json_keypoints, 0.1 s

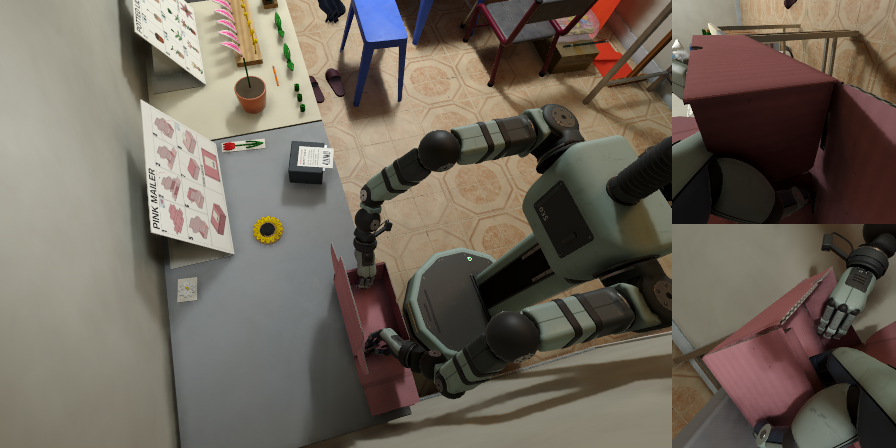R 540 -77 26, 22 0 -98, 1 100 0, 34, tips 13 23 103, 17 78 107, 3 60 104, -10 67 102. L 564 131 20, 67 4 -74, -2 100 4, 0, tips 13 -31 104, 17 -42 105, 4 -42 104, -10 -39 101. Base. Camera 742 226 1161, -14 -39 -91, -97 24 4
{"right": {"points": [513.5, -76.9, 143.6, 539.3, -103.6, 26.4, 539.7, -49.8, 26.6], "thumb": [12.8, 22.6, 103.2], "index": [17.0, 78.2, 106.5], "middle": [3.0, 59.8, 104.4], "ring": [-10.1, 67.4, 102.2]}, "left": {"points": [483.9, 125.9, 108.7, 564.2, 141.3, 20.3, 564.7, 121.3, 19.5], "thumb": [12.8, -30.9, 104.1], "index": [16.6, -42.0, 105.3], "middle": [3.6, -41.6, 104.1], "ring": [-10.0, -39.4, 101.3]}, "base": [0.0, 0.0, 0.000]}

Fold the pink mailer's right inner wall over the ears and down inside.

{"right": {"points": [514.5, -81.8, 141.8, 540.4, -104.4, 24.7, 540.8, -59.0, 24.8], "thumb": [13.8, 28.6, 102.2], "index": [17.0, 74.2, 106.5], "middle": [3.0, 55.8, 104.4], "ring": [-10.1, 65.4, 102.2]}, "left": {"points": [481.7, 127.0, 102.0, 562.5, 142.3, 14.1, 563.0, 122.3, 13.3], "thumb": [16.4, -46.6, 98.3], "index": [17.0, -33.8, 102.3], "middle": [3.7, -40.2, 103.5], "ring": [-10.2, -38.3, 101.3]}}
